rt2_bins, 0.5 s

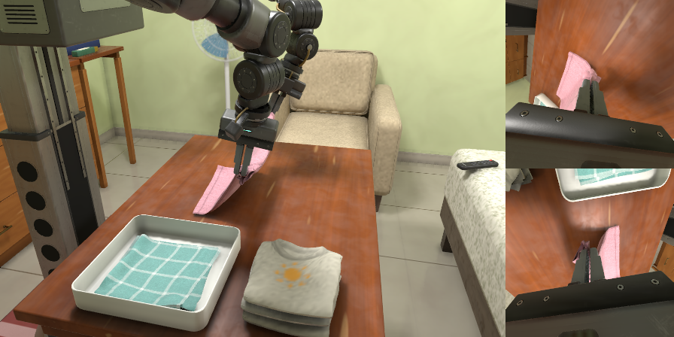R 492 -172 146, -21 12 -97, -98 -8 20, 4. L 494 163 158, -37 -26 -89, 86 26 -43, 3. Camera 677 -901 510, -19 88 -44, 98 21 0

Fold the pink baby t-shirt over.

0 102 128 162 140 143 124 240 100 130 157 118 120 107 253
